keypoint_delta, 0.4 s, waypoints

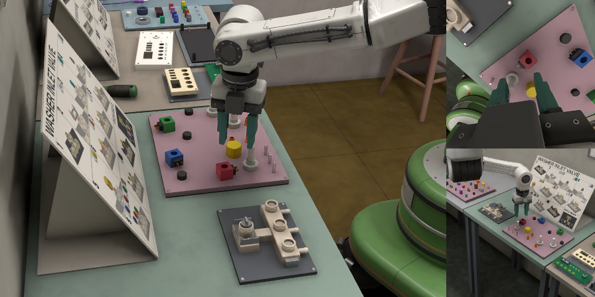R 40 660 1043, 0 100 -1, -97 0 23, 44. Base. Camera 744, 1 55 84, 100 -2 0

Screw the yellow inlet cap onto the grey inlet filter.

R495520566502501524500501479 B500500500
